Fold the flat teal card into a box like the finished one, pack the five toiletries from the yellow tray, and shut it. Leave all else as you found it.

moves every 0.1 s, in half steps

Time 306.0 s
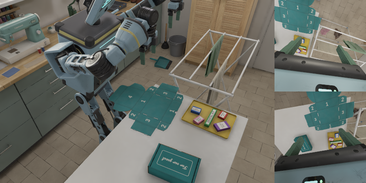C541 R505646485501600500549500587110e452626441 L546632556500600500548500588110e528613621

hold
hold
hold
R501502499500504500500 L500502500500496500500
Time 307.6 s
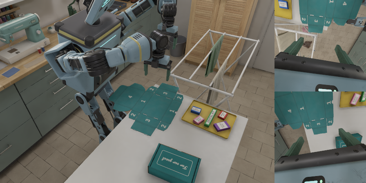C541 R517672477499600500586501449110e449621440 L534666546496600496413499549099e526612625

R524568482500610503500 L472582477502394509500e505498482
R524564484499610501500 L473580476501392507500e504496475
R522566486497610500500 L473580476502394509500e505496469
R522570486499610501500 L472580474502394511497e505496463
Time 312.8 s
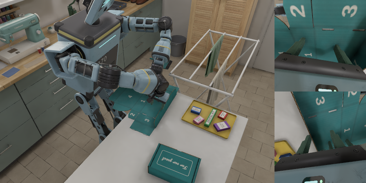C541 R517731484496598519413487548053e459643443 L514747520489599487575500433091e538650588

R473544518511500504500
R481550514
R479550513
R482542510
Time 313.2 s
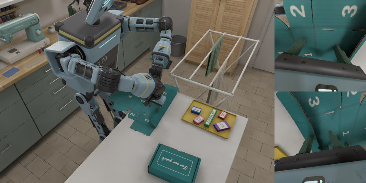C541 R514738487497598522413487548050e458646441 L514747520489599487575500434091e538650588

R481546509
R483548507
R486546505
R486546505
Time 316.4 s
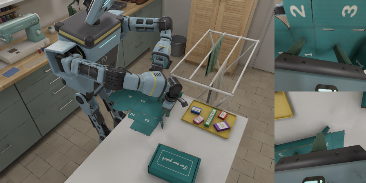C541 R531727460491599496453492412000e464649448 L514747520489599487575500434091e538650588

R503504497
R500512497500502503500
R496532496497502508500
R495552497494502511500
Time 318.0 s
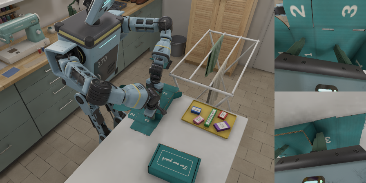C541 R512744472508599514451516414000e448654431 L514747520489599487575500434091e538650588

R533494559478500490500
R544494544479500497500
R548496527483502502500
R542496511490502504500
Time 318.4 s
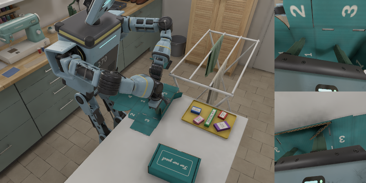C541 R520742480510600499451504413000e459650441 L514747520489599487575500434091e538650588

R527498503496500504500
R507496496
R486490494503500503500
R472476487505500506500
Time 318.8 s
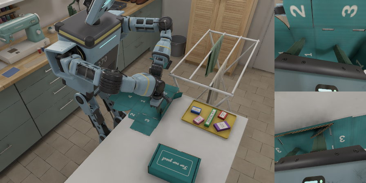C541 R520740480507600499451503413000e460650443 L514747520489599487575500434091e538650588

R464458481507500507500
R463450477505500506500
R467454475502500506500
R470468478502500506520e473472479
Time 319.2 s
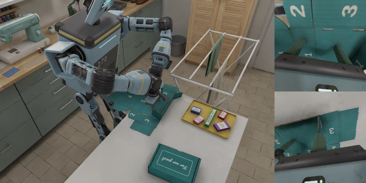C541 R512730476503600502450504413000e453643436 L514747520489599487575500434091e538650588

R471486486
R468498491503500500540
R463504498503500500531
R460502503503500500540
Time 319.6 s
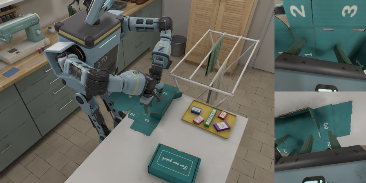C541 R504729475503600504450505413053e448640432 L514747520489599487575500434091e538650588

R457502512501500501529
R446512521501500501540
R426532537499500501528
R418552543497500503521
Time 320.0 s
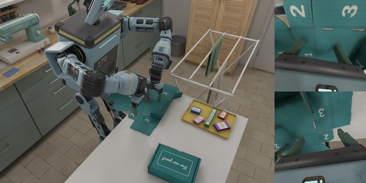C541 R490733481503600503450504413109e444640429 L514747520489599487575500434091e538650588

R437568534e517528507
R466568519e519534510
R488556508e512536505
R500536500e501538499
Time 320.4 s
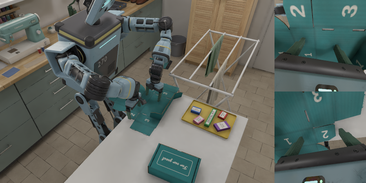C541 R483746485502600503450504413110e447647430 L514747520489599487575500434091e538650588

R501526499e496534496
R503516497e495524494
Re497512497
hold
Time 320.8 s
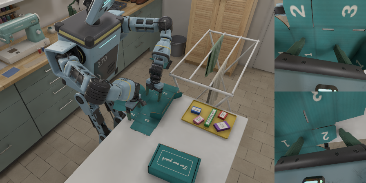C541 R483748485502600502450503413110e447652429 L514747520489599487575500434091e538650588

hold
R509504508
R515502516
R513502515
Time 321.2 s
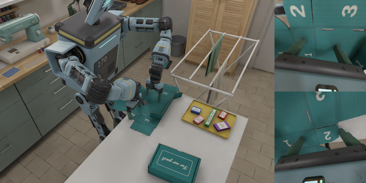C541 R484748487501600502450502413110e448652430 L514747520489599487575500434091e538650588

R509500508
R509496508
R509490508
R509484508
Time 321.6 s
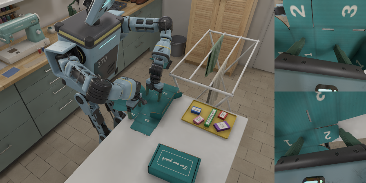C541 R484746487501600502450502413110e448652431 L514747520489599487575500434091e538650588

R511480509
R512474511506498498500
R513468515509498495500
R519462521515498492500
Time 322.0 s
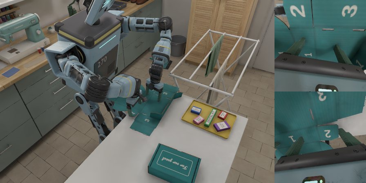C541 R485740488502600504450504413110e447649430 L514747520489599487575500434091e538650588

R521456527519500488484
R524460533521500487500e481488488
R525470534519498488462e488492492
R530484543520498490500e499504499
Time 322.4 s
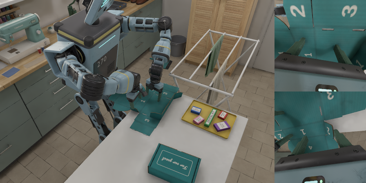C541 R488730493508599513451516415074e444644428 L514747520489599487575500434091e538650588

R530500543519498491467
R528518537516498491500
R525530531516498491479
R521540524512500492500
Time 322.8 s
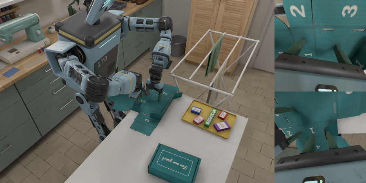C541 R493734501513596523452526416036e446648429 L514747520489599487575500434091e538650588

R517538522510500494500
R513538521
R512538516504500499500
R509532510
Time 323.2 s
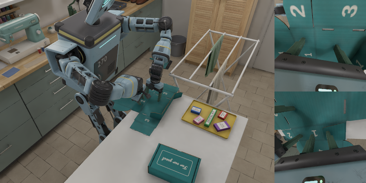C541 R495741505515595527453531417036e449655432 L514747520489599487575500434091e538650588

R505524503e509510508
hold
R503506500
hold
hold
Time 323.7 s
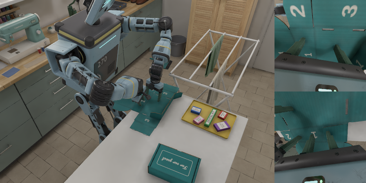C541 R495743506515595527453531417036e450657433 L514747520489599487575500434091e538650588

R499480493500500500500 L500500500
R495458486499500501512 L500476500500502500503
R493450483496500501500 L499460511499516496500
R490456480496502504500 L498462528501532492509
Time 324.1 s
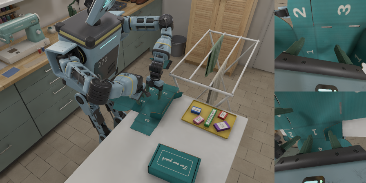C541 R495736503515596525453529417048e448652430 L514743521489599488572499430094e538646590

R492450467494512508500 L497476554501560486500e500466527
R501444453491528514500 L500486567503586482504e501474537
R521462457496554520500 L500494564504596483500e502486536
R539488468501580523511e512486511 L500502551505596488503e505510536
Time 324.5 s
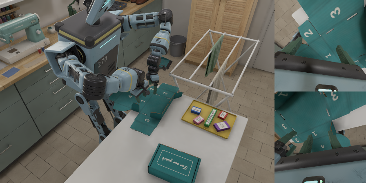C541 R496725494510598518427520434055e444644429 L514738535497600494514494401110e538641597

R547508480506598524500e524500518 L499512538503598492500e504518526
R551508485506606524513 L498516528502596493500e502510514
R546514489506602522500 L497528518502572496500e502522506
R542518490504592520509 L498536510501544499500e505540506
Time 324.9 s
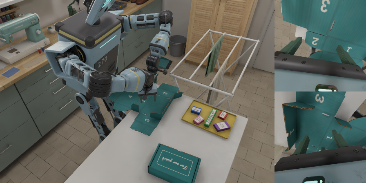C541 R506727491507598517400506503079e450644433 L514743540498600497455496411110e539644601

R536522492503568516500 L501536504501520499500e503538503
R530528492502542509509 L500532503e502528496
R523546490501518501500 L500524500e500516494
R515572490501506501500 L497520500
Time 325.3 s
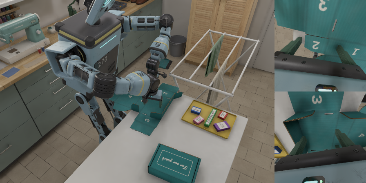C541 R512735489505598517405500530090e454648436 L514748541499600498450497413110e540650601

R510570494
R506562498
R503546497
R501534499
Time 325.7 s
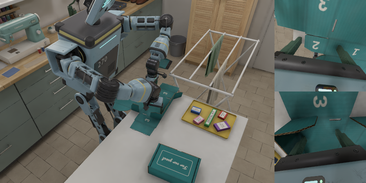C541 R514747488505598517405500530090e456657438 L514748541499600498450498413110e540650600

R500526500
R499526501
R499528501
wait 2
L494506490
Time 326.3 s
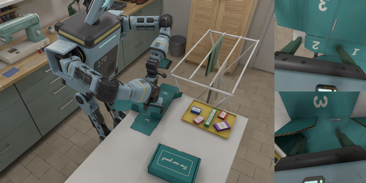C541 R514747488506598516405501530090e456657438 L514748541499600498450498413110e540650600

L488502484
L491502484
L496500490
L500496494
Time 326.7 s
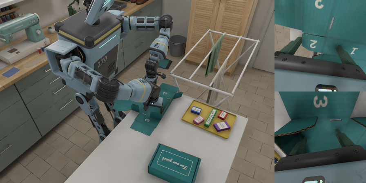C541 R514747488506599516405501530090e456657438 L512748539499600498450498413110e540651598

L500490494
L499484493
L499478493497498503500
L498472489496498504500
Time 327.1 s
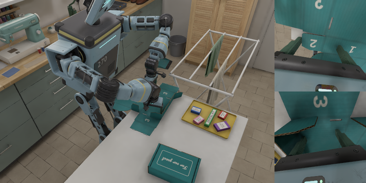C541 R514747488506599516405501530090e456657438 L512745539499600497451497413110e540649599

L495466486494500505500
L491458478487500509500e499478520
L488454471481500512482
L485460468480500510500
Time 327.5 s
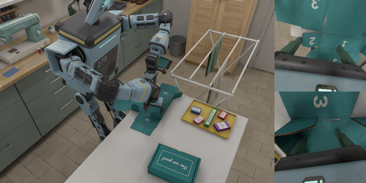C541 R514747488506599516405501530090e456657438 L511737536495599491451489413108e539645603

L484470464482500510460
L477484453482502510500
L475502450482502510465
L478522458485500510500
